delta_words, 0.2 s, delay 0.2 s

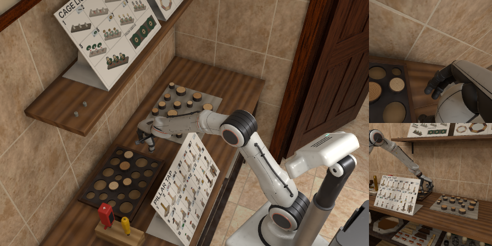R -166 1433 1161, -2 100 2, -47 -2 88, 48, tips 22 32 177, 34 102 178, 8 101 177, -14 57 94, -30 55 84. Base. Camera 1523, 1 74 67, 100 -1 0

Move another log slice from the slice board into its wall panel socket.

R right 57 away 77 tipaway 1 cw 17 tipright 1t500500500i500500500m500500500r499500499l500500501 B500500500
